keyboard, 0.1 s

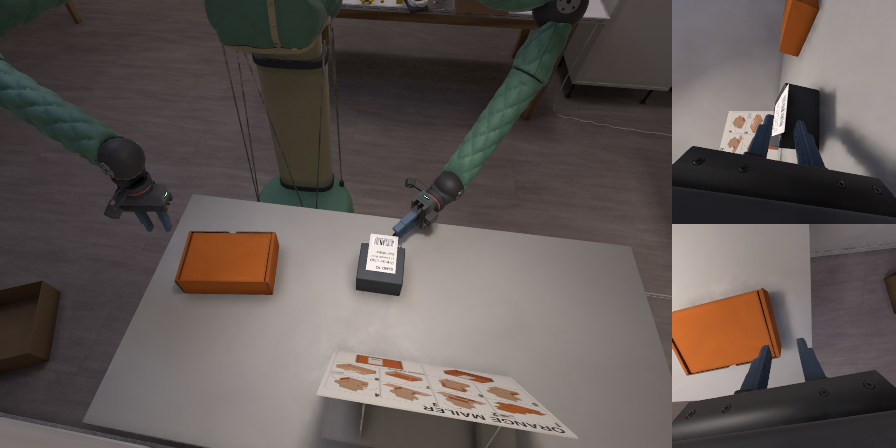R -462 773 535, 0 99 -13, -100 0 3, 36. L 149 880 577, -75 13 -64, 10 99 9, 30. Base. Camera 959, -2 82 57, 100 3 0

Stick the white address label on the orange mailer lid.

L> a3 f1 s3
